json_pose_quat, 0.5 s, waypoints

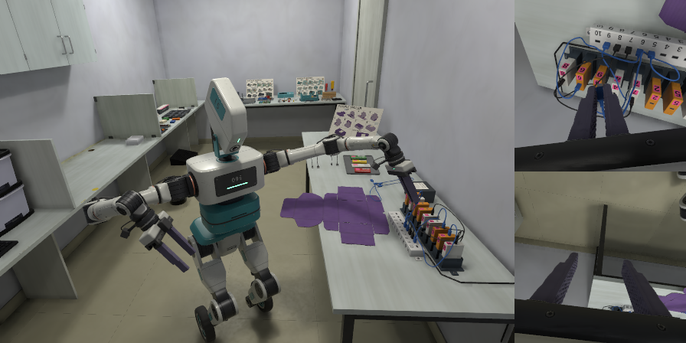R 427 -329 212, 33 47 -82, -82 57 0, 70. L 615 566 226, 44 23 -87, -87 37 -34, 11. Base. Camera 1238 -502 860, -80 44 -40, 51 86 -6
{"right": {"position": [0.427, -0.329, 0.212], "rotation": [0.267, -0.443, 0.844, 0.140], "gripper": 0.070}, "left": {"position": [0.615, 0.566, 0.226], "rotation": [0.253, -0.562, 0.787, -0.037], "gripper": 0.011}, "base": [0.000, 0.000, 0.000]}

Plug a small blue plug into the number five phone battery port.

{"right": {"rotation": [0.269, -0.440, 0.846, 0.139]}, "left": {"position": [0.577, 0.700, 0.228], "rotation": [0.328, -0.433, 0.824, 0.157], "gripper": 0.000}}
